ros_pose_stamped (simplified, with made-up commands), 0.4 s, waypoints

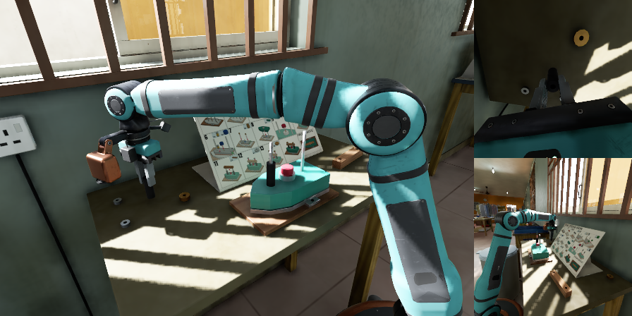R 581 554 80, 0 0 -100, -83 -55 0, 22. Camera -101 584 448, 82 -37 -44, -43 -90 -5
pose: {position: {x: 0.5809, y: 0.5543, z: 0.0797}, orientation: {x: 0.880, y: -0.474, z: 0.001, w: 0.001}}
gripper: {position: 0.0223}

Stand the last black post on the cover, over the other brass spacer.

pose: {position: {x: 0.5312, y: 0.4279, z: 0.1764}, orientation: {x: 0.880, y: -0.474, z: 0.001, w: 0.001}}
gripper: {position: 0.0174}
